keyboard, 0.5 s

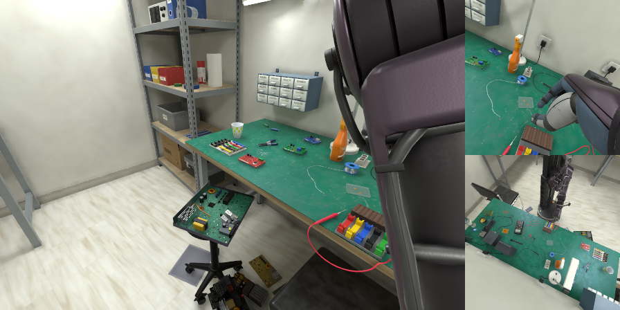R 322 203 467, -11 95 30, 82 -8 56, 5, tips 13 27 104, 13 52 106, 6 37 63, -8 34 56, -18 33 50. Base. Head -17 27. Camera 453, 0 45 89, 100 0 0

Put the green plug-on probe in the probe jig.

> a1 w1 x1 B 82 28 0.0
